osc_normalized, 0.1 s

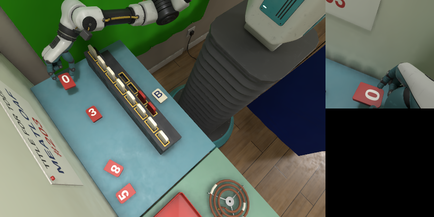R 632 -359 89, 20 29 -93, 98 -6 19, 22, tips 15 21 124, 15 72 125, 6 44 66, -10 41 59, -21 40 53. Base. Camera 653 120 738, -32 -22 -92, -76 64 11

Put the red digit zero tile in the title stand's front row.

[-0.039, 0.065, 0.091, -0.100, -0.109, 0.097, 0.85, 0.000, 0.007, 0.000, 0.001, -0.013, 0.000, 0.000, -0.001, -0.006, -0.006, -0.001, -0.010, -0.003, 0.006, -0.006, 0.000, 0.000, 0.000]
